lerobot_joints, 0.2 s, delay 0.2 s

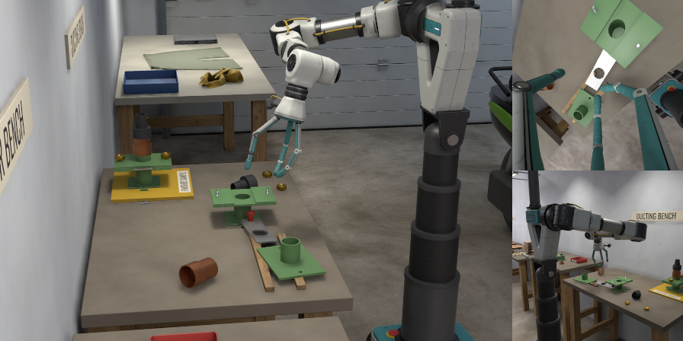R joints 78 29 -96 126 56 -81 -85, 494 46 1000, 28 15 -95, -95 -7 -30, 57, tips 0 -78 199, 11 7 199, -11 7 199. Torso joints 476. Camera 921 1996 1707, -18 -93 -33, -98 19 0
{"j1.pos": 77.6, "j2.pos": 28.8, "j3.pos": -96.2, "j4.pos": 125.7, "j5.pos": 56.0, "j6.pos": -80.7, "j7.pos": -85.1, "grip.pos": 33, "thumb_x.pos": 0.0, "thumb_y.pos": -78.3, "thumb_z.pos": 199.3, "index_x.pos": 11.3, "index_y.pos": 6.6, "index_z.pos": 199.3, "middle_x.pos": -11.4, "middle_y.pos": 6.6, "middle_z.pos": 199.3, "t1.pos": 476.1}

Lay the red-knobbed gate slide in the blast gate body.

{"j1.pos": 76.5, "j2.pos": 16.7, "j3.pos": -99.2, "j4.pos": 107.2, "j5.pos": 67.8, "j6.pos": -85.4, "j7.pos": -92.3, "grip.pos": 32, "thumb_x.pos": 0.0, "thumb_y.pos": -78.9, "thumb_z.pos": 199.2, "index_x.pos": 11.0, "index_y.pos": 6.4, "index_z.pos": 199.2, "middle_x.pos": -11.0, "middle_y.pos": 6.4, "middle_z.pos": 199.2, "t1.pos": 476.0}
